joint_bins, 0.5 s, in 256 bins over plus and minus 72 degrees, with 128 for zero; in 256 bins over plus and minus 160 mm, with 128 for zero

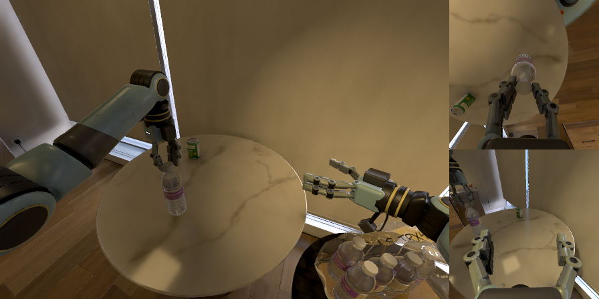R joints 21 -2 63 -99 60 88, 592 -29 1040, 47 87 -17, 88 -48 0, 104. L joints 21 21 89 21 -110 -103, 470 374 1014, 0 0 -100, -97 23 0, 30. Torso joints 651. Head 25 33. Camera 152 38 1351, 76 35 -55, 42 -91 0

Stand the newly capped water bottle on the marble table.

128 128 128 128 128 128 255 112 143 128 143 144 131 48 128 128 128
